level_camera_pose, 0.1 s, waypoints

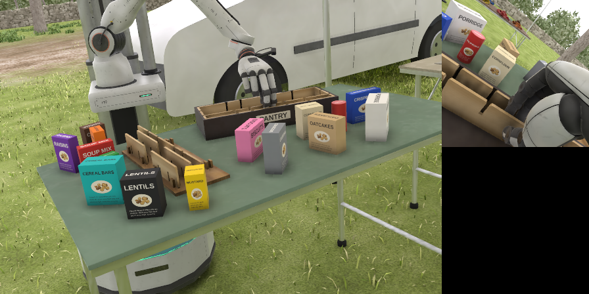R 112 424 1515, 6 95 -32, 19 -33 -93, 12, tips 21 50 176, 33 84 177, 9 83 178, -14 58 88, -31 56 80. Base. Camera 491, -4 34 94, 99 12 0
R528606629506595468519467407012t500500500i500500500m500500500r500500500l500500500 B500500500

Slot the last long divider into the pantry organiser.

R528606629506595469519468407014t500499501i500499500m500501500r500500504l500500501
